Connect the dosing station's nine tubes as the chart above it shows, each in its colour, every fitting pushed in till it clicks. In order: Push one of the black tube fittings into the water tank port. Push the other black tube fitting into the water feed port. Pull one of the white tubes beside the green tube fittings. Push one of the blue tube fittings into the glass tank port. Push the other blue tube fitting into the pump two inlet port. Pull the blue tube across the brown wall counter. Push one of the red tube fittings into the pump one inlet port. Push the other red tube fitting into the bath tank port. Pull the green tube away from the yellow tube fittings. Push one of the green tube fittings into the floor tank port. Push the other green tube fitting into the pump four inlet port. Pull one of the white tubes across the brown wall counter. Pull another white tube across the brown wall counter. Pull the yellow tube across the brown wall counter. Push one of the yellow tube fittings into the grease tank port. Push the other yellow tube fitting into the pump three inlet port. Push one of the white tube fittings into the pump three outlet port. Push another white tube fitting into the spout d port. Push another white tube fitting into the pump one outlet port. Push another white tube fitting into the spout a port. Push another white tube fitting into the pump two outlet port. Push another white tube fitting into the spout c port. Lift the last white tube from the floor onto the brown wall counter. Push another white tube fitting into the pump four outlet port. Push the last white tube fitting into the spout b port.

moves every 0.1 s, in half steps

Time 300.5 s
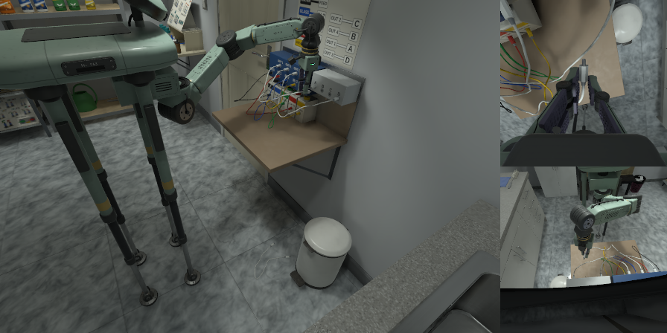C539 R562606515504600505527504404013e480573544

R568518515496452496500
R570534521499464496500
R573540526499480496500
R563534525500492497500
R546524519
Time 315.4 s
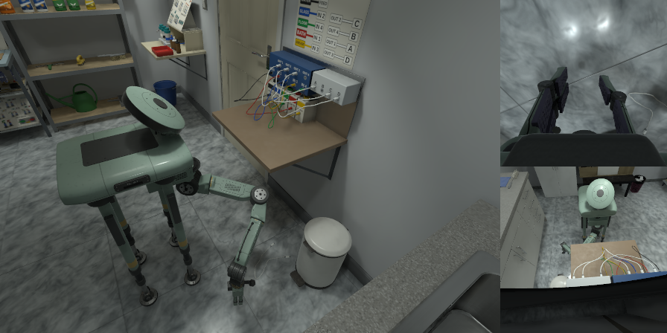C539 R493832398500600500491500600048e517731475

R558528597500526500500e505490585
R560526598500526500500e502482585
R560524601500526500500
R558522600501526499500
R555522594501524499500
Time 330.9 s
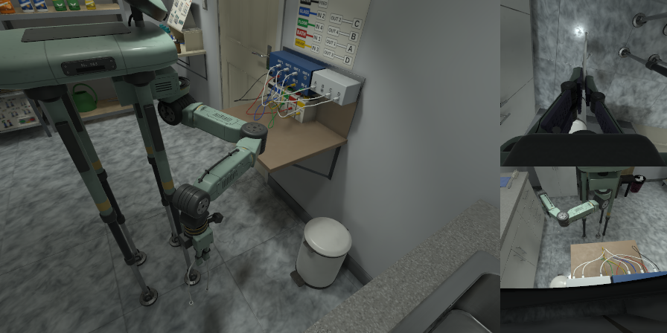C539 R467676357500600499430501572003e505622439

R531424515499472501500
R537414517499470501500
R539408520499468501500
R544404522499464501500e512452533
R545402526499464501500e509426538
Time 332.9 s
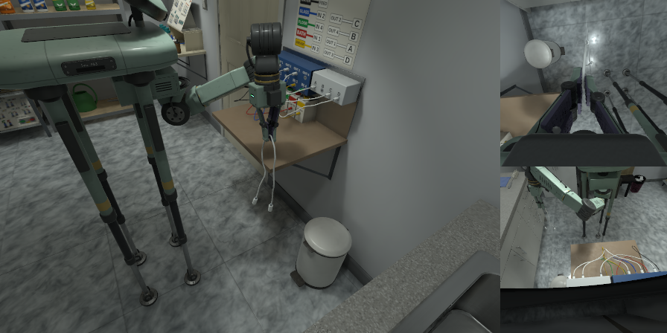C539 R516596407508599490411503454003e509579491

R537468584500458500500e481478566
R532472581500458500500e478482563
R527476582500456500500
R524482582500452500500
R519488577499452501500
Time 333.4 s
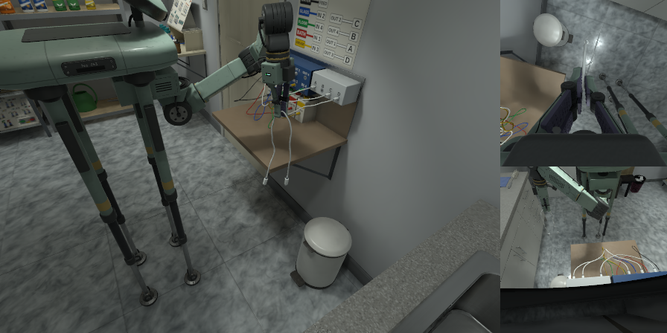C539 R524589428512599493436502423003e504575508

R515490575499450501500
R512494575500450503500
R510496574500448503500
R508498574500448503500e467490555
R506500572499450501500e464490555
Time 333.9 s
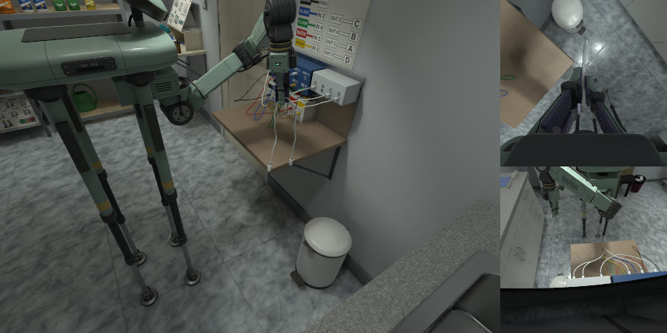C539 R527588448512599497477500403003e497574523

R506500572499450501500e464494552
R506502572497448503500e464498549
R505502571497448503500
R505502574499448501500
R505504574499452501500
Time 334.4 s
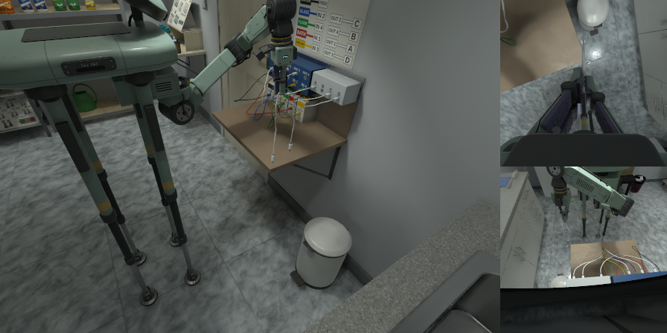C539 R529588466511599500523497403003e487573536

R502506571497456500500
R501508566497460500500
R499512562500464500500
R496516559501470501500
R494518556499474501500e463508536
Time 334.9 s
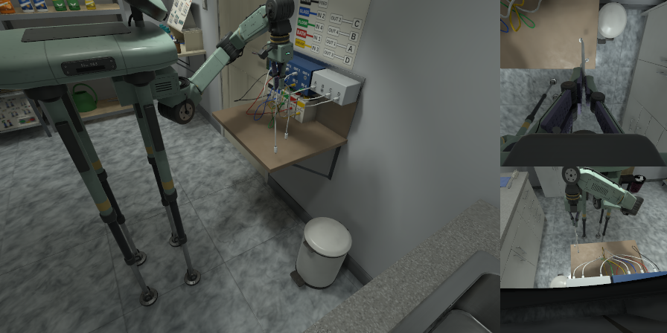C539 R529591484510599502555496417003e478575547

R489522555499480501500
R482526556499486501500
R475532555499492501500e453520540
R470536555500494503500e433506540
R463540556e432512542
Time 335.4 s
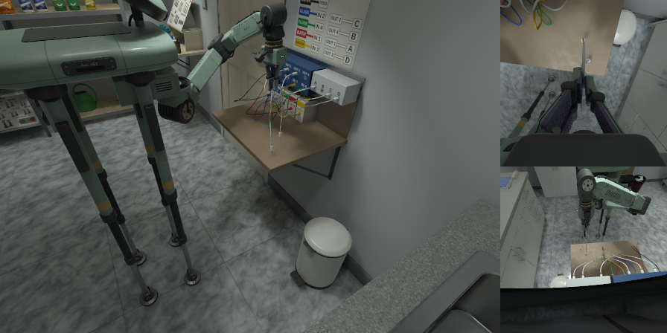C539 R524598498509600502565496424003e466579557

R457544556500500503500e423514541
R454550559e417516539
R448554562499500504500e415526539
R445556562499500504500e406522533
R444562563e406528527
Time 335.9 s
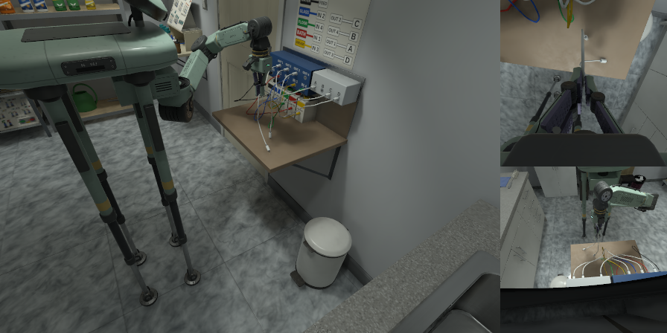C539 R512612514507600502565497424003e444584568

R445568562500500503500e404526521
R451568556499500504500e409522513
R470542535e443510505
R487516513
hold
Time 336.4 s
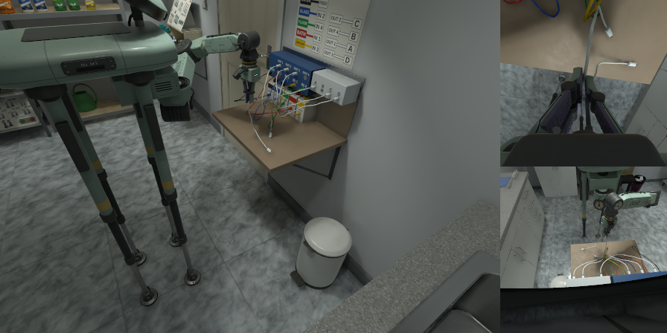C539 R502624525505600501565497424003e426589571

hold
hold
hold
R497504503
R483534520500500503500
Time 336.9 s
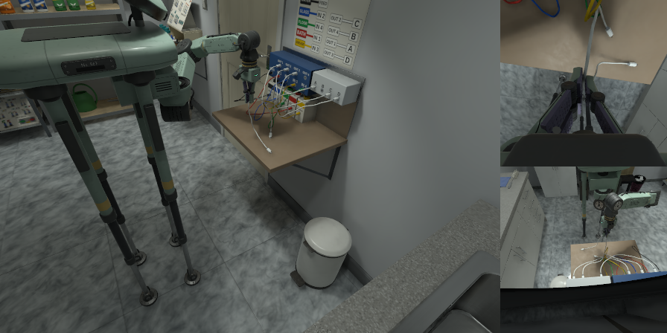C539 R502625525505600501565498424003e426589571

R466568539e441530505
R460588548500500503500e419526500
R460590545500500503500e429534499
R466588539e443546502
R471584534500500503500e453550504
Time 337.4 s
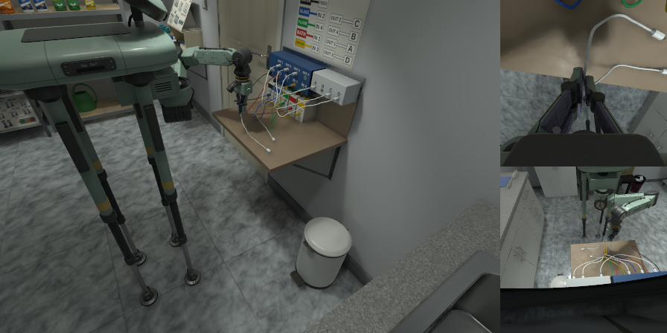C539 R493646536502600501565499424003e410599572

R476576527500500503500e465542501
R479570521
R484556518
R487550515499500501500
R491540511
